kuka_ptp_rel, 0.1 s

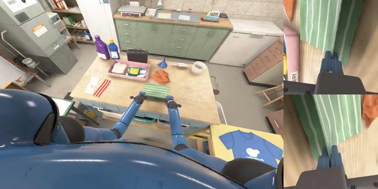R joints -10 4 83 -7 -41 -77, 608 -140 29, 71 4 -70, 71 -1 71, 6. L joints -15 4 82 -13 -41 -70, 601 105 28, 72 -5 -70, -70 2 -72, 2. Torso joints 840. Base. Camera 97 15 851, 52 11 -85, 21 -98 0

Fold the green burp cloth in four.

R: PTP_REL {A1 0.06, A2 -0.06, A3 -0.10, A4 0.05, A5 0.17, A6 -0.07}
R: GRIP(0.2)
L: PTP_REL {A1 -0.09, A2 0.00, A3 -0.25, A4 -0.17, A5 0.22, A6 0.23}
L: GRIP(0.0)
